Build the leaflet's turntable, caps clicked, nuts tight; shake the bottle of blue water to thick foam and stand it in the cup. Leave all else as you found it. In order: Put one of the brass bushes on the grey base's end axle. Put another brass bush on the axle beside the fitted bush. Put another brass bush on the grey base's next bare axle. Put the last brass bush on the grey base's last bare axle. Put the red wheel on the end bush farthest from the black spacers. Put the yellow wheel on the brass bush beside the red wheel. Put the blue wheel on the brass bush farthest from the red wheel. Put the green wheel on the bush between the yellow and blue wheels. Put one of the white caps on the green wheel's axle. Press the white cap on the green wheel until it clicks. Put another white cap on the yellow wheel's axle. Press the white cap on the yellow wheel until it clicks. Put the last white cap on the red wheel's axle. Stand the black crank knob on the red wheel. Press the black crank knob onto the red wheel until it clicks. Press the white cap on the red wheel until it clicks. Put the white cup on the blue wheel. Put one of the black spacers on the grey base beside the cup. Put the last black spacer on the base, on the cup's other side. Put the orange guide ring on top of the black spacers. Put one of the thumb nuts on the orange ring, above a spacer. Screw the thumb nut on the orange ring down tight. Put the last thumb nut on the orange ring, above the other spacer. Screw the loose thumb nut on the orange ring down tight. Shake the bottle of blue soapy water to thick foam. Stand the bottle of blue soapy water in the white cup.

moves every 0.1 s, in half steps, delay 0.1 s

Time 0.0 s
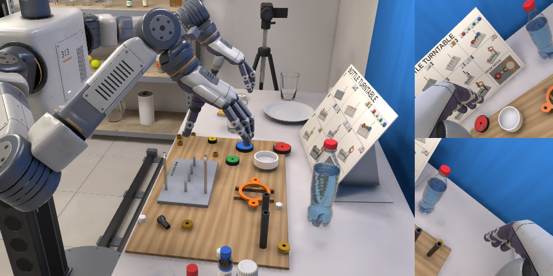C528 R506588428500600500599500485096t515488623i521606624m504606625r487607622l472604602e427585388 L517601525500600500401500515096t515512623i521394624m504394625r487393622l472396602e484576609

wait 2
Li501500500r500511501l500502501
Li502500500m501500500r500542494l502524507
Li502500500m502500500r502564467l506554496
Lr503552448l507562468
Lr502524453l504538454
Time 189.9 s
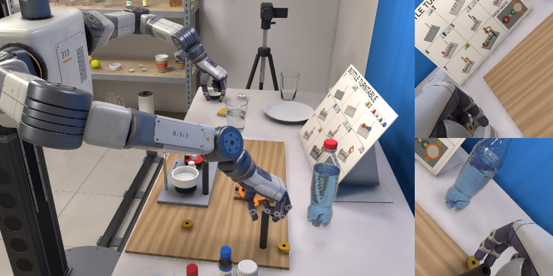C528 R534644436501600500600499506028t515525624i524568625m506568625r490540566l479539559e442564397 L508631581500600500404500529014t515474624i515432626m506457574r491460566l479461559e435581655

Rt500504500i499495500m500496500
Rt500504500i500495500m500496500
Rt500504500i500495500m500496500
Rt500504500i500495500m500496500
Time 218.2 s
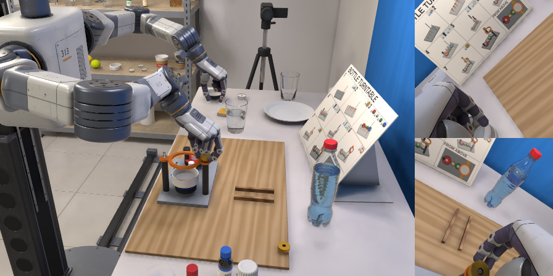C528 R500633486501600505591501459020t515530624i524564625m506563625r490543556l478542551e459569414 L508631581500600500404500529014t515474624i515432626m506457574r491460566l479461559e435580655

R500502503498608501500e546448600
R498502501497586500500e530440584
R500502500499554498500e515460553
hold
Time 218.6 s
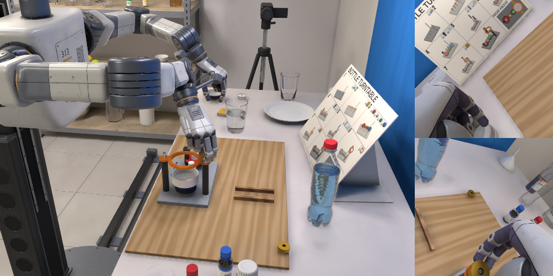C528 R500633486504600502538500408019t515530624i524564625m506563625r490543556l478542551e469562433 L508631581500600500404500529014t515474624i515432626m506457574r491460566l479461559e435580655

Rt504522493i498487496m499491497
R500502500501500502500t505524491i497485495m499489496
hold
Rm500490496
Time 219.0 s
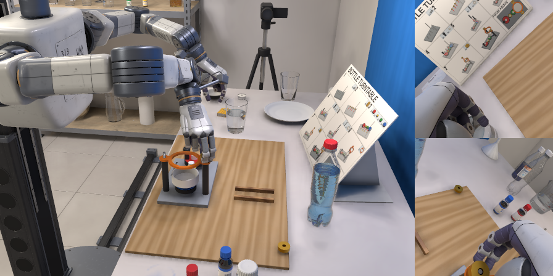C528 R500633486505600502528500404019t515529624i524564625m506563625r490543556l478542551e469559436 L508631581500600500404500529014t515474624i515432626m506457574r491460566l479461559e435580655

R500502500500498500500t502515496i499491498m500494498
R500502500500494500500t500503500i500498500m500499500
R500502500500480500500t499498500i501502500m500502500
R502502499501450502500t499497500i500504500m500504500
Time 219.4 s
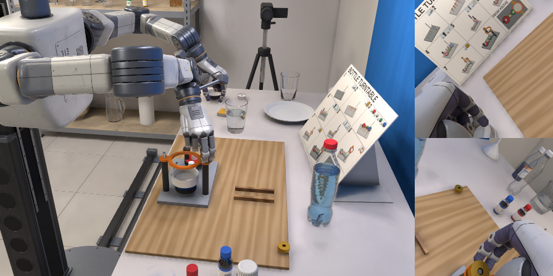C528 R500633486505600502530500404021t517528625i524565626m506563625r490543556l478542551e469559435 L508631581500600500404500529014t515474624i515432626m506457574r491460566l479461559e435580655

R502502499501418502500t499494500i500507500m500508500r500499501l500499501e475480451
R503500498500394500500t499494500i500506500m500508500r501497503
R502498499500380500500t499496500i500503500r500500505l501498505e447474412
R499498498500376500500m501502500r500499504l501499503
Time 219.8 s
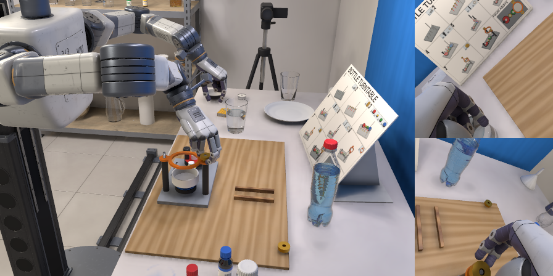C528 R500634486502600504572501431033t516523625i524572626m506570625r490541557l478541552e465556426 L508631581500600500404500529014t515474624i515432626m506457574r491460566l479461559e435580655

R500498500502376499500r500500507l501499503e429488403
R502498499502384499500i500499500r500499505l501499504
R502498499502392499500r500500504e443488440
R502498499502412499500t500501500r500500502l500500503
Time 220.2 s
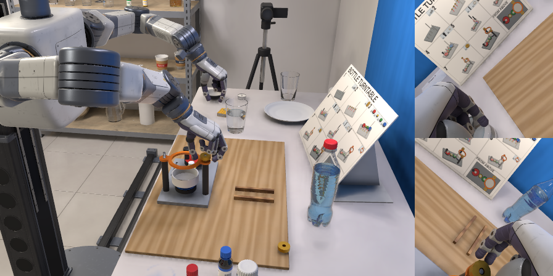C528 R500634486498600504600501508036t515521625i524572626m507572625r490540564l479539556e452553408 L508631581500600500404500529014t515474624i515432626m506457574r491460566l479461559e435580655

R501498502502434499500e480468492
R501498502503448500500l500500501
R503498500501450502500
R502500499500450500500e500492503
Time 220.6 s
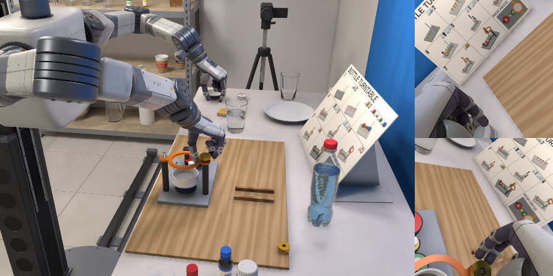C528 R500634486497600503582501557035t515522625i524571626m507572625r490540566l478539559e447548405 L508631581500600500404500528014t515474624i515432626m506457574r491460566l479461559e435580655

R504500499500448497500e498534484
R502502499502448499500e496572471
R500500500500448500500e496586471
R497500500500448500500
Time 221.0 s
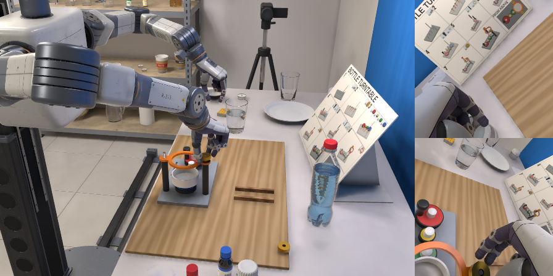C528 R500633486496600502557500582035t515522625i524571626m507572625r490540566l479539559e446553403 L508631581500600500404500529014t515474624i515432626m506457574r491460566l479461559e435580655

R498500501500440500500
R500500500500422500500
R501500502500406500500
R501502502500394500500e554536555
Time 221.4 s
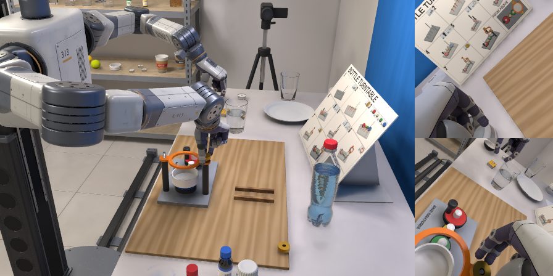C528 R500633486495600500517501598035t515522625i524571626m507572625r490540566l479539559e449567402 L508631581500600500404500528014t515474624i515432626m506457574r491460566l479461559e435580655

R501502502500382500500
R500500503500378500500e568514589
R500500503500376500500
R500500500497392500500e551498586
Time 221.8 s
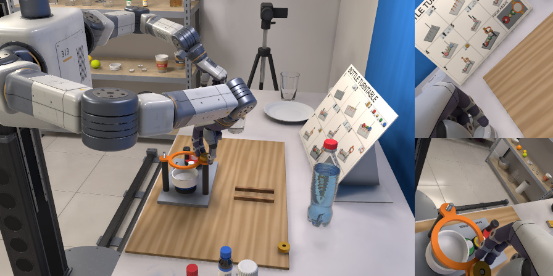C528 R500633486496600498442500582035t515522625i524571626m507572625r490540566l479539559e460573416 L508631581500600500404500528014t515474624i515432626m506457574r491460566l479461559e435580655

R500500500497414500500
R499500498497448500500
R499500498
hold
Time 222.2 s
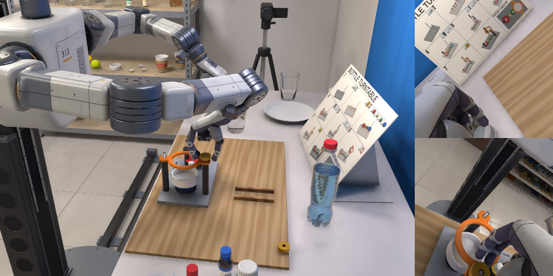C528 R500633486499600496406500533035t515522625i524571626m507572625r490540566l479539559e468573430 L508631581500600500404500529014t515474624i515432626m506457574r491460566l479461559e435580655

R502500499500500500500
hold
hold
Rt500506500i500494500m500495500
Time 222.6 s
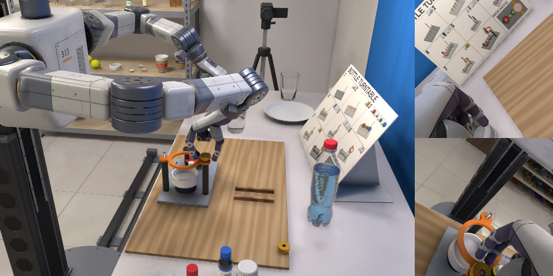C528 R500633486499600496405500532035t515522625i524571626m507572625r490540566l479539559e468573430 L508631581500600500404500529014t515474624i515432626m506457574r491460566l479461559e435580655

hold
R500502500500502500500i500494500m500495500
R500500500500506500500t500505500i500494500m500495500
R500500500500516500500t500500499i500494500m500495500
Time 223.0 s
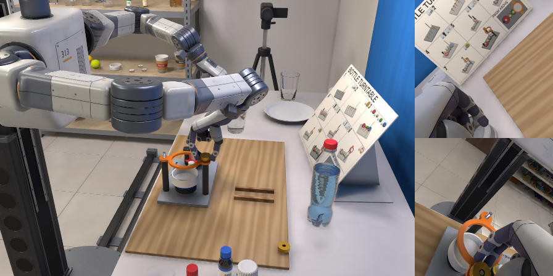C528 R500633486499600496405500533025t515527625i524565626m507567625r490540566l479539559e468573430 L508631581500600500404500529014t515474624i515432626m506457574r491460566l479461559e435580655

R500500500500530500500t500504499i499497499m500498500
R500502500500560500500t501515496i498493498m499495498r500500498l500501499e480496455
R502502499499590498500t503525492i498490496m499491496r500500497l501500497
R502500499500608500500t504527490i498488495m499490495l501501497e447494412
